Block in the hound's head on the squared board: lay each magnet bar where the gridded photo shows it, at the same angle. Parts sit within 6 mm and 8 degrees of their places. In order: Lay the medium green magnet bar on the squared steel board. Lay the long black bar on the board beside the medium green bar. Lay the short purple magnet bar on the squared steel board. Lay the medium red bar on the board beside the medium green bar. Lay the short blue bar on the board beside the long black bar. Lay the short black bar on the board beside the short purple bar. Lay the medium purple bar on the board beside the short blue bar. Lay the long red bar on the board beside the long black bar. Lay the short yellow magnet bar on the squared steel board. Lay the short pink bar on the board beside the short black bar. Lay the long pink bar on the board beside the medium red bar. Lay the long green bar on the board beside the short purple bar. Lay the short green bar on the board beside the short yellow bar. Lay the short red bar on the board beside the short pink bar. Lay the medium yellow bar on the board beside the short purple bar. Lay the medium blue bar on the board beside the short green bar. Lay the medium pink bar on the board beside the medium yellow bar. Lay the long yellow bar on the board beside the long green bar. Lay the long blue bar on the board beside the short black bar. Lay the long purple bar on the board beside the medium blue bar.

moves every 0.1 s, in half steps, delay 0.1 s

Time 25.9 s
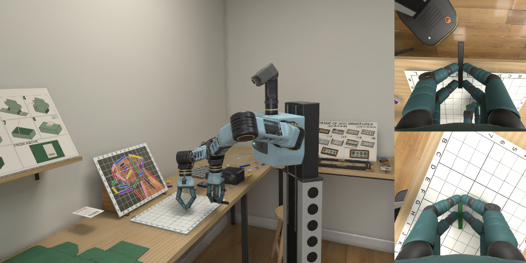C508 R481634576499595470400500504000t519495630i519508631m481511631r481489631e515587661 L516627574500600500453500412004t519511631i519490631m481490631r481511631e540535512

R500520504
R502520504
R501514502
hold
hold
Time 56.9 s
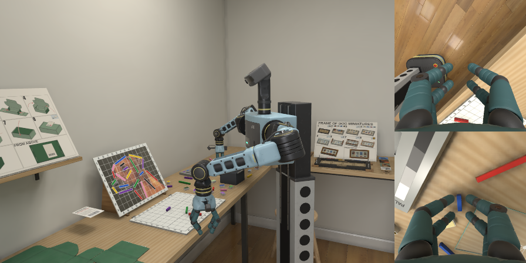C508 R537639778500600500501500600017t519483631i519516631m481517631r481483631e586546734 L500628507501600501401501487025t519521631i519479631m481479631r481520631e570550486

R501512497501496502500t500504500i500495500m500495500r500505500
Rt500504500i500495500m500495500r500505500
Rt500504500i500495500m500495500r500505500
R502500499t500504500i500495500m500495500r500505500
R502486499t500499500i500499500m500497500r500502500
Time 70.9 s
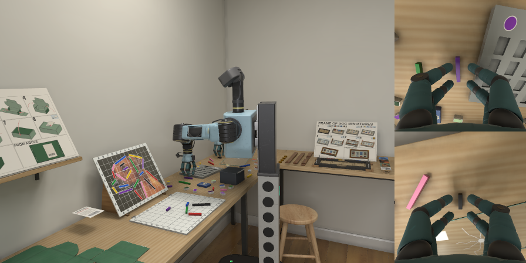C508 R541636837500600500562500578025t519479631i519520631m481521631r481479631e584555778 L481636711500600500552500585025t519521631i519479631m481479631r481520631e477559638

hold
R504510498499500498500t500504500i500496500m500496500r500504500 L499512494502498499500t500496500i500505500m500504500r500496500
R504524498 L497526490502494499500
R501530497t500504500i500496500m500496500r500504500 L497532488t500496500i500505500m500504500r500496500
R501524497t500504500i500496500m500496500r500504500 L498526492t500496500i500505500m500504500r500496500
R503514496t500504500i500496500m500496500r500504500 L500514496t500496500i500505500m500504500r500496500
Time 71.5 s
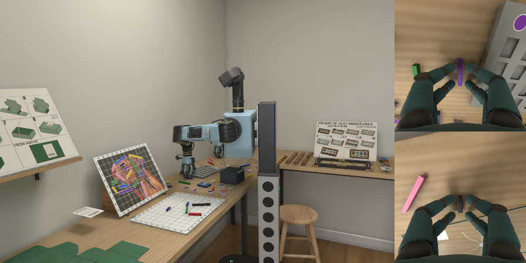C508 R541640837500600500562500578017t519483631i519517631m481517631r481483631e582556778 L480640710500600500550500586016t519516631i519484631m481483631r481517631e476561637

Rt500504500i500496500m500496500r500504500 Lt500496500i500505500m500504500r500496500
Rt500504500i500496500m500496500r500504500 Lt500496500i500505500m500504500r500496500
R501496497t500504500i500496500m500496500r500504500 L502498499t500496500i500505500m500504500r500496500
R499482498t500504500i500496500m500496500r500504500 L502486499500500500500t500498500i500502500m500504500r500496500
R498466496t500499500i500501500m500496500r500504500 L502470495t500501500i500500499m500502500r500498500
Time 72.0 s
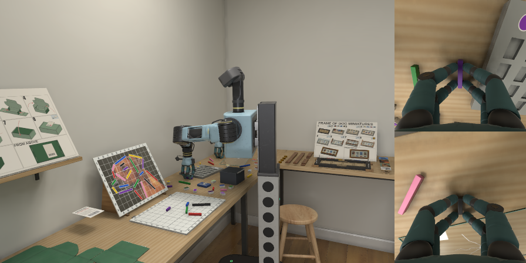C508 R541641837500600500562500578007t519489631i519512631m481511631r481489631e582557778 L480641710500600500550500587006t519511631i519489632m481488631r481512631e476561637

R496454482t500501499i500497499m500498499r500502499 L502454477t500497498i500506497m500504498r500496498
R492452461t500504498i500492497m500493497r500506497 L503448452t500494498i500510496m500508497r500492497
R481454425 L507452410t500494498i500509497
R470458392i500495498m500495498r500505498 L509456373m500507497r500493497
R462462367i500494498m500494498r500505498e552474479 L512464347e453446372
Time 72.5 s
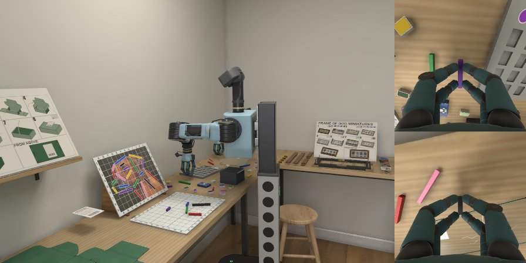C508 R539633830500600500562500578005t519489630i519511631m481510631r481490630e587553777 L481632701499600501550500587005t519511631i519490631m481489631r481511631e472555630

R459468357m500494497r500506497e544480481 L513470336
R458478356t500505498i500493497m500493497r500507497e531486485 L515482335
R459486357e520490490 L515490339
R459494357r500506498e509496496 L515496357
R460496364 L513498380
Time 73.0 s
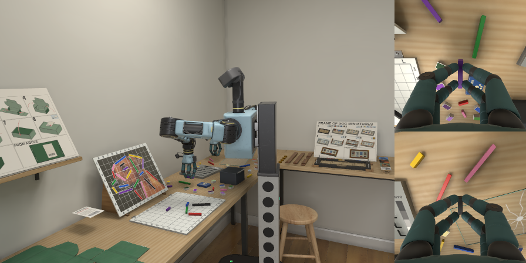C508 R530627800500600501562499578005t519490630i519511631m481510630r481490630e597548773 L483627668499600502550499587005t519511631i519490631m481489631r481510631e465546600

R465500379 L508500416
R472500402 L506500448
R482500435
R491500462t500504499i500494498m500495498r500505498 L502500490
Rt500503499i500495498m500496498r500504498
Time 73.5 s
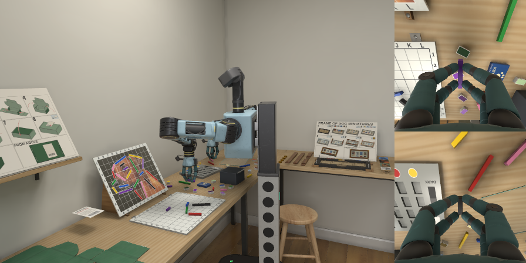C508 R523627779501600500562499578005t519490630i519511631m481510630r481490630e596548774 L484627654500600501550499587005t519511631i519490631m481489631r481510631e466544584

hold
R500498496m500496499
Rr500504499
hold
hold
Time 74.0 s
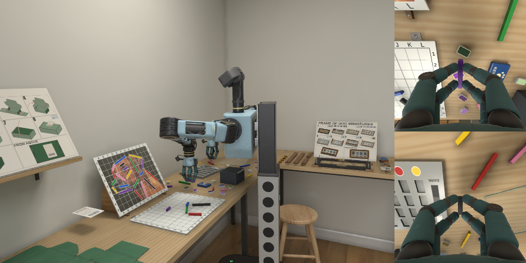C508 R523627778500600500562500578005t519490630i519511631m481510631r481490630e596548774 L484627653500600500550500587005t519511631i519490631m481489631r481510631e466544584

hold
hold
hold
R502500499
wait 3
B500500501
B498503508
B495508521
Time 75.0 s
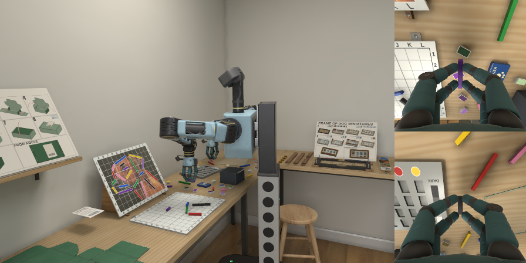C508 R523627778500600500562500578005t519490630i519511631m481510631r481490631e595548774 L484627653500600500550500587005t519511631i519490631m481489631r481510631e466544584

B492513537
B489518551
B487521561
B485524568
B484525572
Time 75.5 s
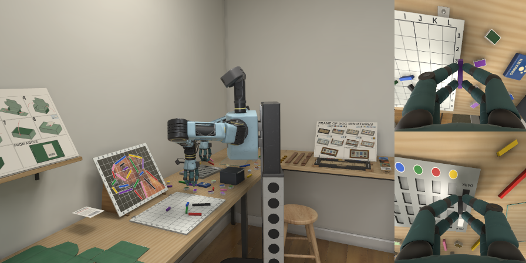C508 R507627761500600500550500587005t519490630i519511631m481510631r481490631e580548768 L487627633500600500537500593005t519511631i519490631m481489631r481510631e479544562

B484525572
B485524569
B486522562
B488518552
B492513540
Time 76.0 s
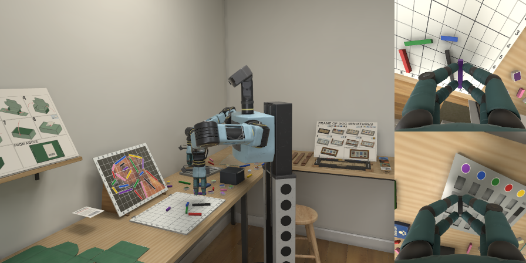C508 R486627728501600500526500597005t519490630i519511631m481510631r481490631e554548753 L499627599500600500512500599005t519511631i519490631m481489631r481510631e509544528

B495508525
hold
hold
hold
hold
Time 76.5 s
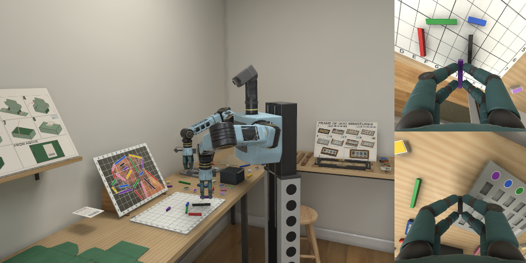C508 R481627717501600500518500598005t519490630i519511631m481510631r481490631e547548747 L505627589500600500504500600005t519511631i519490631m481489631r481510631e521544520

hold
R502496495
R499490480500506500500
R492486457500516500500
R484486417500530500500
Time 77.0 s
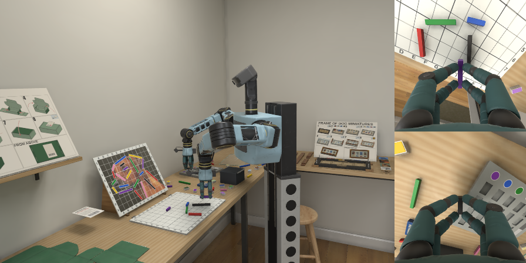C508 R481627716500600500519500598005t519490630i519511631m481510631r481490631e546548747 L505627589500600500504500600005t519511631i519490631m481489631r481510631e520544520

R475490381500542500500
R468494357500550500500
R468496349500552500500t500504499i500494498m500495498r500505498
R467498347501554502500t500505498i500493497m500494497r500506497
R469498346501554502500i500492497
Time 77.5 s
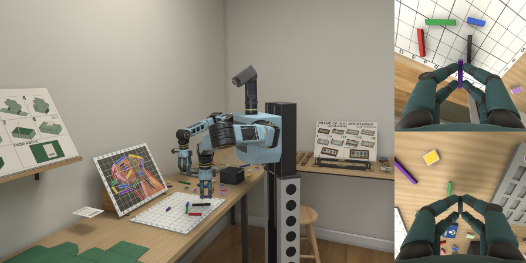C508 R475625693501600500547499588005t519490631i519511631m481510631r481490631e530556744 L504627589500600500504500600005t519511631i519490631m481489631r481510631e520544520

R469498346498556501500e378554419
R468498344498556501500r500506498e383546406
R468498344499556503500
R469498346499554503500
R469498346498554501500
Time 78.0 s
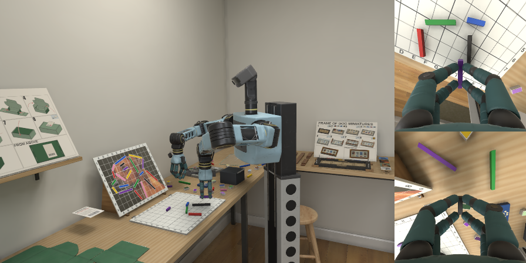C508 R468625660501600500578499563005t519490630i519511631m481510630r481490630e504568727 L505627589500600500504500600005t519511631i519490631m481489631r481510631e520544520

R467498347498554501500
R467498347498556501500
R469500346501556502500
R469500346499556503500
R467502347499554503500
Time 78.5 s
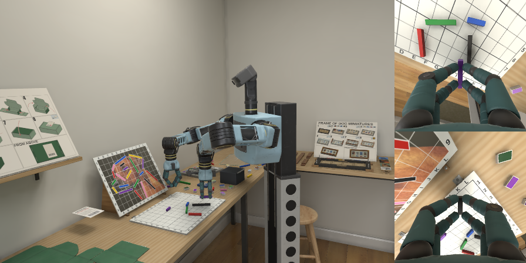C508 R461625627501600500596499527005t519490630i519511631m481510630r481490630e488574698 L505627589500600500504500600005t519511631i519490631m481489631r481510631e520544520

R467508349499554503500
R469516355499552503500
R473524373499546503500
R478532395497540504500
R485540432497526504500
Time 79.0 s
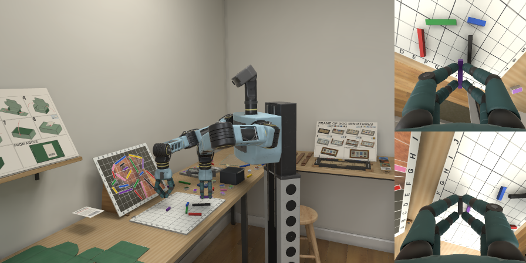C508 R454627595501600501599499489005t519490630i519511631m481510630r481490630e487573663 L505627589500600500504500600005t519511631i519490631m481489631r481510631e520544520

R491542462497516504500
R496532487
R496516497
hold
hold
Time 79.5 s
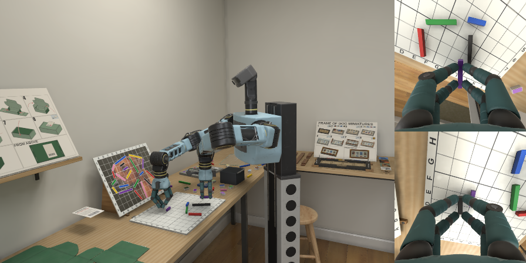C508 R452634585501600500597499476005t519490630i519511631m481510630r481490630e492573650 L505627589500600500504500600005t519511631i519490631m481489631r481510631e520544520

hold
Li500507498r500493497
hold
R503500505
R502500508
hold
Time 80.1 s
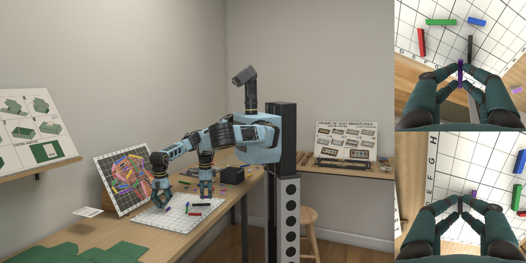C508 R452635585500600500597500476005t519490630i519511631m481510630r481490630e492573651 L505627589500600500504500600005t519511631i519490631m481489631r481510631e520544520

hold
hold
R502504499
R502508499
R502514499
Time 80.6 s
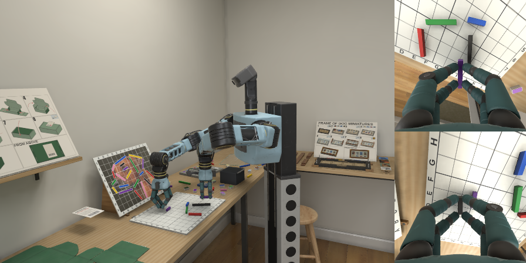C508 R452635586500600500597500476005t519490630i519511631m481510630r481490630e491573651 L505627589500600500504500600005t519511631i519490631m481489631r481510631e520544520

R503518501
R503518501
R503516501
R503510501i500491496m500495498r500505498
hold
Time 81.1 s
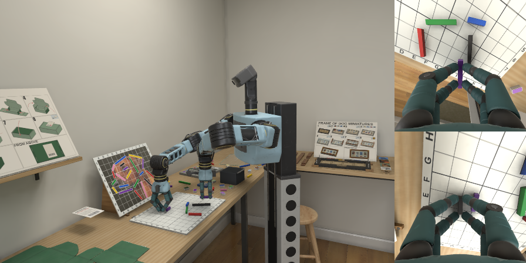C508 R451639585500600500597500476005t519490630i519511631m481509630r481491630e492574650 L505627589500600500504500600005t519511631i519490631m481489631r481510631e520544520

R504502505m500499500r500505498
Ri500493497m500496498
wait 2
R501498502
Rm500497499
R504498498500494500500
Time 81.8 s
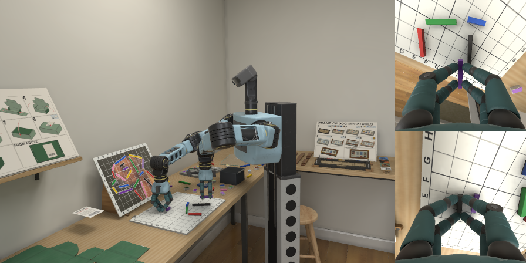C508 R452639585500600500597500476005t519489630i519510630m481507629r481493629e493575650 L505627589500600500504500600005t519511631i519490631m481489631r481510631e520544520

R507498496500490500500
R507500496
R504504500
hold
hold
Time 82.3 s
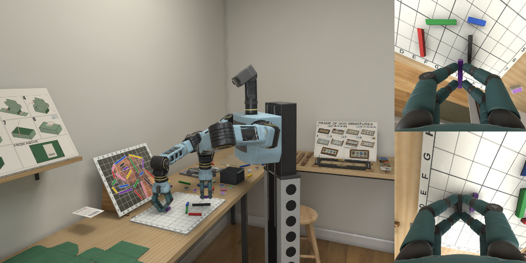C508 R452639585500600500598500481005t519490630i519510630m481507629r481493629e493574649 L505627589500600500504500600005t519511631i519490631m481489631r481510631e520544520

Li500508496
hold
hold
R501502502t500502499i500496499m500498499r500502499
R503500501t500499500i500499500m500499500r500499500
Rt500498500i500502500m500502500r500498500
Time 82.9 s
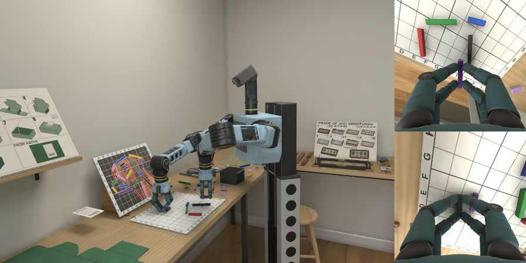C508 R452639585500600501598500481005t519490630i519510630m481507629r481493629e493574648 L505627589500600500504500600005t519511631i519490631m481489631r481510631e520544520

R503496501t500496500i500505500m500505500r500496500
R501484502t500492500i500510500m500510500r500489500
R503468505t500490500i500511500m500510501r500487501
R509454522500498500500t500495501i500511501m500508502r500491502
R517446549500496500500i500506501m500505501
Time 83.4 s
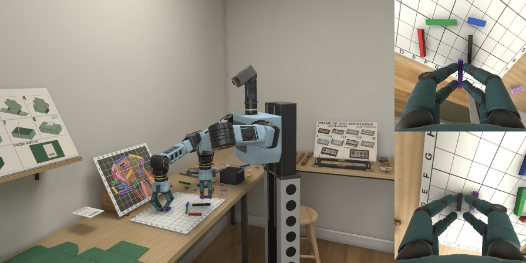C508 R452637584500600500598500481020t519481630i519518630m481515630r481484630e492574649 L505627589500600500504500600005t519511631i519490631m481489631r481510631e520544520

R530448588500494500500i500500501m500503501
R541450625500490500500m500502500 L500500504500502500500
R550458647499488498500 L492498511500510500500
R554464656501488497500m500501500 L481498520500524500500
R555474658501488497500 L458498538498546501500
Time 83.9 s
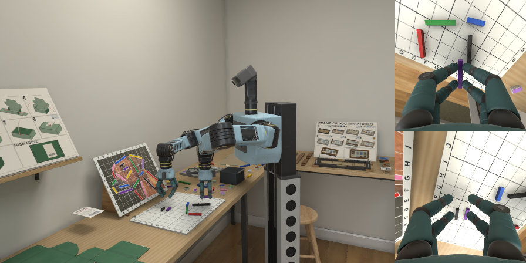C508 R458627603499600499599501486025t519480631i519521631m481520631r481480631e486574675 L504627589500600501506499600005t519511631i519490631m481489631r481510631e520544520

R555484658501488497500 L441500553498568501500
R553492659503486496500 L428500566500582500500
R553496659503486496500 L423500571500586500500
R555498658503488496500 L421504570501588502500
R556498655501488497500 L425510565501586502500
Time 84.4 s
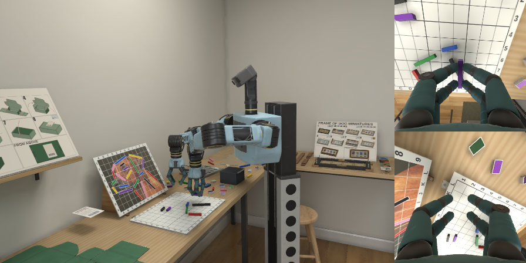C508 R469623636499600499600501495025t519480631i519521631m481520631r481480631e493574709 L492627600501600500550500586005t519511631i519490631m481489631r481510631e512546531

R556500655501488497500 L433518559501576502500
R553500654502488499500 L446526549501564502500
R553500654504488498500 L464532531501544502500
R553498654504486498500 L479536517501526502500
R555498653502486499500 L492538506
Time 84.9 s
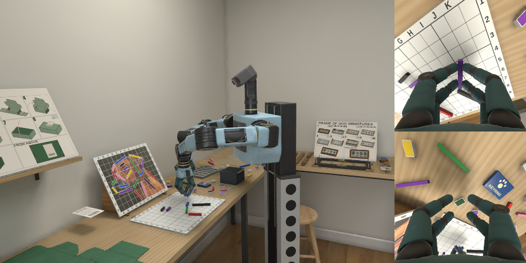C508 R479623669499600499600501504025t519480631i519521631m481520631r481480631e516564737 L478631612501600499587500549005t519511631i519490631m481489631r481510631e506552546

R556498655502486499500 L498538501
R555498653502488499500 L501532497
R555498653501488497500e640420505 L501522497501500502500
R552498653502488499500e629432490 L502512499
R552498653502488499500e616444481
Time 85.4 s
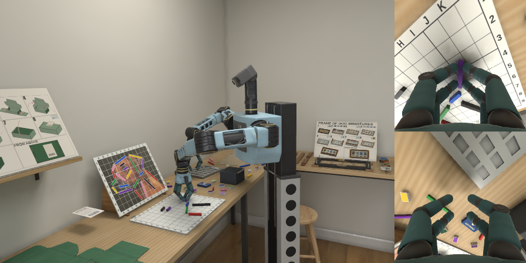C508 R490623703500600499599500514025t519480631i519521631m481520631r481480631e548545747 L477639613500600499589500545005t519511631i519490631m481489631r481510631e506556548

R552498653502488499500e600452476 Lt500496499i500507498m500508497
R553498654502488499500e581464474
R553498654502488499500e566474476
R552498653502488499500e548484481
R552498653502486499500e538496486
